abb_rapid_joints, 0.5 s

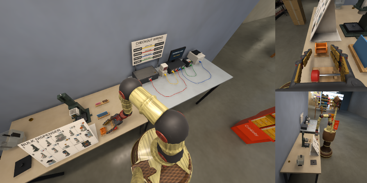R joints -25 18 63 93 102 54 7, 342 387 805, -13 81 -57, 99 16 0, 72. Torso joints 236. Base. Camera 46 174 1717, 55 -17 -81, -29 -96 0
MoveAbsJ [-24.8,17.9,63.4,92.8,101.6,53.9,6.8], vmax, fine, tool0;
g_MoveTo 71.8;
Set_torso [235.8];
Set_base [0.0,0.0,0.0];

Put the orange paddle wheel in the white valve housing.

MoveAbsJ [-27.2,20.1,64.1,90.3,104.5,53.7,6.1], vmax, fine, tool0;
